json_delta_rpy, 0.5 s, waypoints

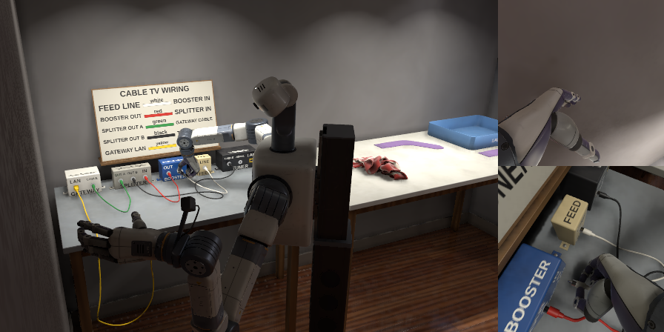R 561 -601 32, 57 -2 -82, -73 -46 -50, 2, tips 17 34 106, 19 57 109, 7 45 64, -10 42 57, -22 41 52. L 370 502 385, 75 -66 1, -66 -75 -9, 96, tips 15 12 123, 21 -106 124, 4 -106 125, -13 -107 122, -28 -104 102. Base. Camera -66 1326 849, 15 -92 -36, -99 -16 0

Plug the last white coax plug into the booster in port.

{"right": {"position": {"x": 10.1, "y": -16.0, "z": -1.5}, "rotation": {"roll": -1.1, "pitch": -0.4, "yaw": -3.1}, "grip": 0.00, "thumb": {"thumb_x": 0.8, "thumb_y": 4.2, "thumb_z": -2.0}, "index": {"index_x": 0.8, "index_y": -5.2, "index_z": -3.1}, "middle": {"middle_x": 0.0, "middle_y": 0.0, "middle_z": -1.0}, "ring": {"ring_x": 0.0, "ring_y": 1.0, "ring_z": -1.1}, "little": {"little_x": 0.2, "little_y": 1.0, "little_z": -0.5}}, "left": {"position": {"x": 0.2, "y": 0.0, "z": -0.1}}, "base": {"forward": 0.1, "left": -0.1, "turn_left": 0.0}}
